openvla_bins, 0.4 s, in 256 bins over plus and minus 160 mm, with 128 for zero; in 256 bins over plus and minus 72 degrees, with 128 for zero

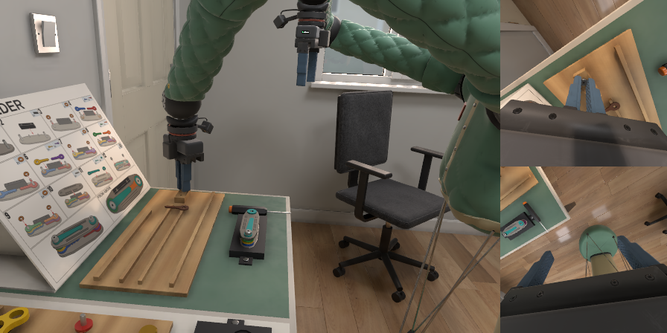R 140 -217 893, -4 95 32, 34 -29 89, 110. L -163 46 883, -4 95 32, 65 27 -71, 10. Base. Camera 1190, 4 -95 -32

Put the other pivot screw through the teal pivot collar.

128 128 128 128 128 128 255 130 117 123 128 127 128 0 128 128 128
